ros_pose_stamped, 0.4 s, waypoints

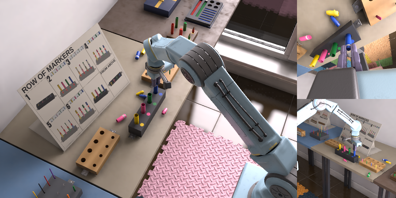R 613 -269 107, 0 0 -100, -39 -92 -1, 10. Base. Camera 220 579 1207, 27 -55 -79, -89 -45 0
pose: {position: {x: 0.6132, y: -0.2692, z: 0.1074}, orientation: {x: -0.980, y: 0.200, z: -0.002, w: 0.002}}
gripper: {position: 0.0098}
base: {forward: 0.0000, left: 0.0000, turn_left: 0.000}

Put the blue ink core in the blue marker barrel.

pose: {position: {x: 0.6133, y: -0.2690, z: 0.1076}, orientation: {x: -0.980, y: 0.200, z: -0.002, w: 0.002}}
gripper: {position: 0.0248}
